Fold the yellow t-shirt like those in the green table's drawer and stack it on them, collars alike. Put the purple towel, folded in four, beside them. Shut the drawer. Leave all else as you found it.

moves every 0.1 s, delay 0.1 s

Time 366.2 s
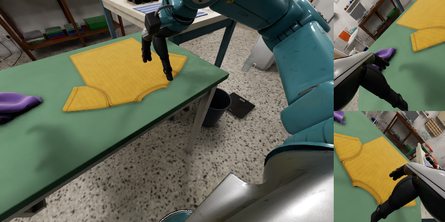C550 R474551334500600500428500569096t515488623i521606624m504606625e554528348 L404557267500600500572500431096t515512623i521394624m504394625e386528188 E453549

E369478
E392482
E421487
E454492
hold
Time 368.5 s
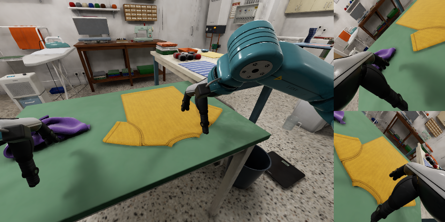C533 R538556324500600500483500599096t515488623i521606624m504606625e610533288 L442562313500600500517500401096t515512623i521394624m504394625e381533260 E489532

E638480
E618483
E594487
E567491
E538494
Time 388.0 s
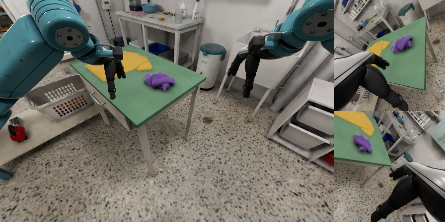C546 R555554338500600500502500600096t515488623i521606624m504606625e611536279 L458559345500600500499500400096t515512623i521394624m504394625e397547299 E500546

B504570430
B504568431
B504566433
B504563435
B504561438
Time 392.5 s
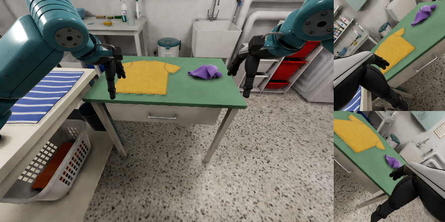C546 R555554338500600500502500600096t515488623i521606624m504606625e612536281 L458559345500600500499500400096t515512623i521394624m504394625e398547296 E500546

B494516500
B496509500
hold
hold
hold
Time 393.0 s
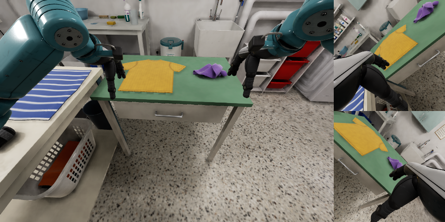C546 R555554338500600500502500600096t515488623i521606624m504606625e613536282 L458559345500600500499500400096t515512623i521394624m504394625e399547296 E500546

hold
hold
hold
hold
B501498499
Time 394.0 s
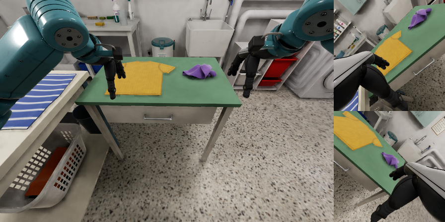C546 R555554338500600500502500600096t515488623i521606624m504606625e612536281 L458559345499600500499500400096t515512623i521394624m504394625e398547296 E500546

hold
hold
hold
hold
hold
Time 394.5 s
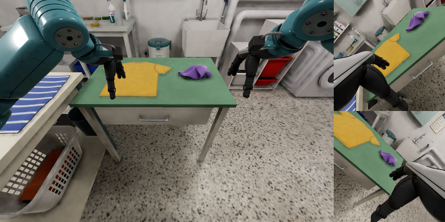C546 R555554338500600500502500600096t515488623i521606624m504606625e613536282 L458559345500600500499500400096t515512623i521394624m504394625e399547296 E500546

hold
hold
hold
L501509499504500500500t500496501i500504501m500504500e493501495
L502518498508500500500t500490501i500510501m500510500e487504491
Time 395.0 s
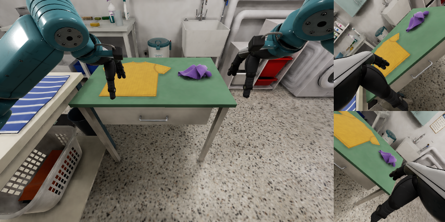C546 R555554338500600500502500600096t515488623i521606624m504606625e613536282 L458561345500600503499503400096t515511623i521396625m504395625e398548295 E500546

L502526496512500500500t500490501i500512501m500512500e485512487
L503532496515500500500t500488500i500512500m500512500e485520485
L504534496516500500500t500488500i500511500m500512500
L504535496515500500500t500488500i500511500m500512500e492531484
L504535496515500499500t500487500i500511500m500512500
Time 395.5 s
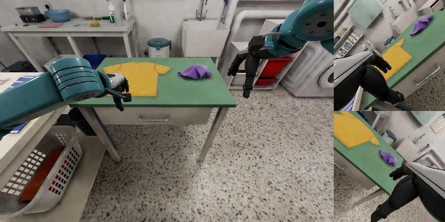C546 R555554338500600500502500600096t515488623i521606624m504606625e613536282 L460577344500596529499529404063t515492624i521415626m504414625e391559288 E500546

L504535495516500499500t500489500i500511500m500512500
L504534496516500500500t500490500i500510500m500511500
L505534498516500500500t500497500i500506500m500505500
L506533500516500500500t500498500i500504500m500503500
L506533502516500500500t500497500e505524487
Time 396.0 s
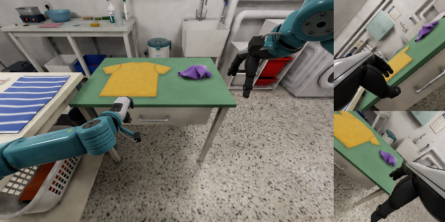C546 R555554339500600500502500600096t515488623i521606624m504606625e613536282 L462596344501583555499555417039t515481625i521428626m504427625e390574278 E500546

L508535505516500500500t500496499i500504499m500502499e509523490
L510537508515500500500t500499500i500500499m500501500e514525491
L512538511515500500500t500499500i500499500e519525494
L513538514515500500500e524523497
L514537516514500500500e528522500
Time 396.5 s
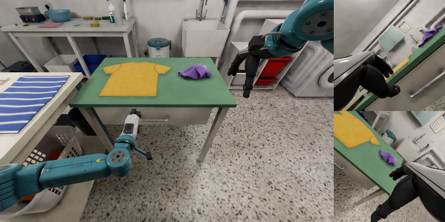C546 R555554338500600500502500600096t515488623i521606624m504606625e613536282 L468615349501565576500576435035t515478624i521429625m504429625e399587275 E500546

L515536517514500500500e532521502
L515535518514500500500e537519503
L514534518513501500500
L511526513510501500500
L507518508506500500500
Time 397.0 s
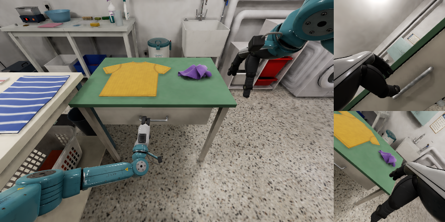C546 R555554338500600500502500600096t515488623i521606624m504606625e613536282 L476632358502545589499590455034t515478624i521429625m504429625e419597276 E500546

L502509504
hold
L500500500500500501500
hold
L500499501500500500500
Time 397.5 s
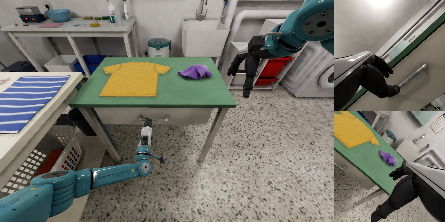C546 R555554338500600500502500600096t515488623i521606624m504606625e613536282 L477634360501542591499591458034t515478624i521429625m504429625e422598276 E500546

hold
L499501502
L500502504
L500503506
L499503506
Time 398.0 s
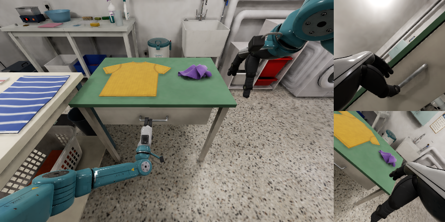C546 R555554338500600500502500600096t515488623i521606624m504606625e613536282 L477635361501542591499591458034t515478624i521429625m504429625e423598276 E500546

L500502505
L500502505
L500502505
L500502505
L500502505
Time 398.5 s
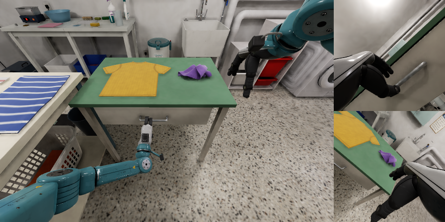C546 R555554338500600500502500600096t515488623i521606624m504606625e613536282 L477636364501542591499591458034t515478624i521429625m504429625e426597277 E500546

L500502506
L500503506
L500503505
L500502505
L500502505
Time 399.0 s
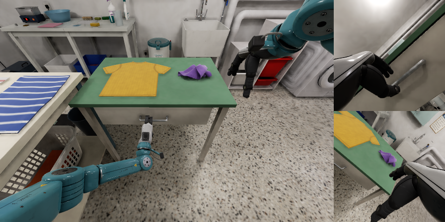C546 R555554338500600500502500600096t515488623i521606624m504606625e613536282 L477637367501542591499591458034t515478624i521429625m504429625e429597278 E500546

L500502505
L500503505
L500503505
L500502505
L500502505500499500500
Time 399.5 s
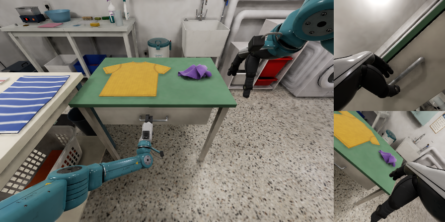C546 R555554338500600500502500600096t515488623i521606624m504606625e613536282 L477639370501543590499591457034t515478624i521429625m504429625e432597279 E500546

L500502505
L500502505
L500502505
L500503505
L500503505
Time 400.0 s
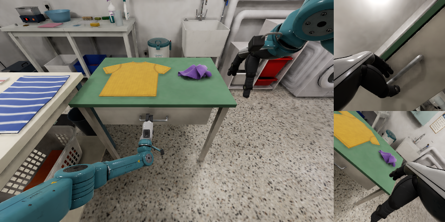C546 R555554338500600500502500600096t515488623i521606624m504606625e613536282 L476640373501542591500591458034t515478624i521429625m504429625e436597280 E500546

L500502505
L499502505
L500501503500500499500
hold
L500500500500500500500
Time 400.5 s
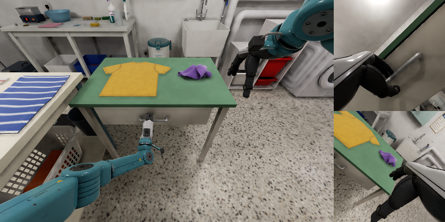C546 R555554338500600500502500600096t515488623i521606624m504606625e613536282 L477641374501542591500591458034t515478624i521429625m504429625e439596280 E500546

hold
Lt500497500i500503500m500503500
L500501500t500495500i500505500m500505500
L500501500500500501500i500505500m500505500
Lt500496500i500505500m500505500
Lt500496500i500505500m500505500
Lt499496500i500505500m500505500
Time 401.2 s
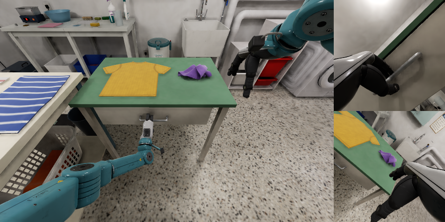C546 R555554338500600500502500600096t515488623i521606624m504606625e613536282 L477641374501542591499591458022t516472624i521435625m504435625e440596280 E500546

Lt499496500i500505500m500505500
Lt500496500i500505500m500505500
Lt500496500i500506500m500505500
Lt500496500i500506500m500505500
L500500499t500496500i500506500m500505500
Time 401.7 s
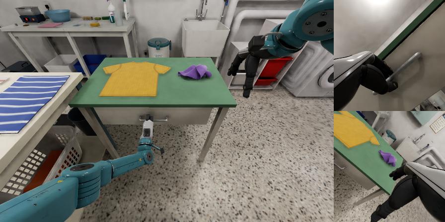C546 R555554338500600500502500600096t515488623i521606624m504606625e613536282 L477641374501542591499591458008t515466624i521443626m504443626e440596280 E500546

L500500494t500495500i500503500m500505500
L500501488t500495500i500501499m500502499
L500501481t500499500i500505499
L500501475t501491496i499512496m500506497
L500501473t502481492i498519493m500510496
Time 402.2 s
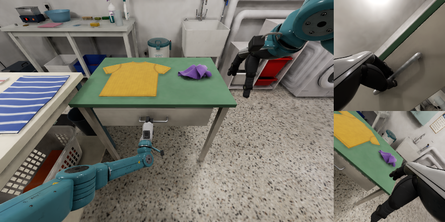C546 R555554338500600500502500600096t515488623i521606624m504606625e613536282 L476641369501542591499591458004t515463625i522443627m504444626e433598277 E500546

L500501473t503473487i498524489m501512494
L500501473
L500500473m501509495
L500499473
L500499474
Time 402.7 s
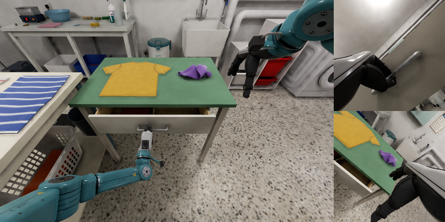C546 R555554338500600500502500600096t515488623i521606624m504606625e613536282 L476641355501543590499590457000t516459623i520448625m505451624e424601271 E500546

L500499474
L500499473
L500499473
L500499474
L500499474
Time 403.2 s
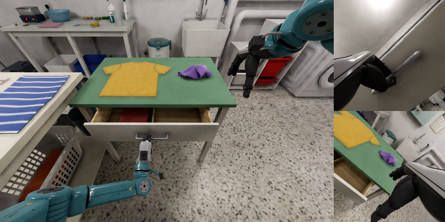C546 R555554338500600500502500600096t515488623i521606624m504606625e613536282 L476641342501543590499590457000t516459623i520448625m505451624e419603265 E500546

L500499473
L500499473
L500499473
L500499473
L500499473
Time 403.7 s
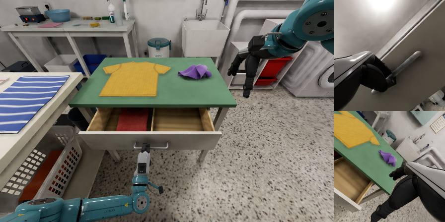C546 R555554338500600500502500600096t515488623i521606624m504606625e613536282 L476642328501543590499590457000t516459623i520448625m505451624e415605259 E500546

L500499474
L500499474
L500499473
L500499472
L500499473
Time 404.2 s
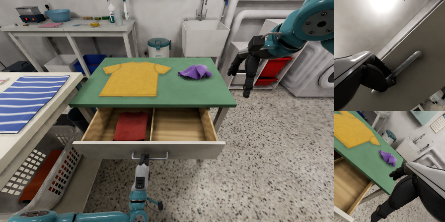C546 R555554338500600500502500600096t515488623i521606624m504606625e613536282 L476642315501543590499590457000t516459623i520448625m505451624e413606252 E500546

L500499473
L500499473
L500499474
L500499479
L500499485
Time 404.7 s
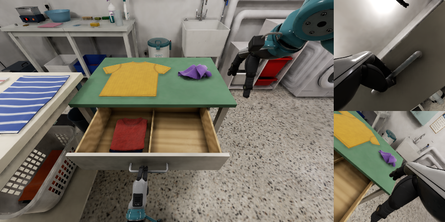C546 R555554338500600500502500600096t515488623i521606624m504606625e613536282 L475642302501543590499590457000t516459623i520448625m505451624e412608246 E500546

L500499492
L500499496
hold
hold
L500499501
L500499508
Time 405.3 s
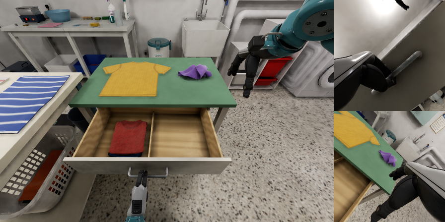C546 R555554338500600500502500600096t515488623i521606624m504606625e613536282 L475642300501543591499591457000t516458623i520449625m505452623e412608245 E500546

L501499517
L501498524
L500497529
L500497531
L500497531
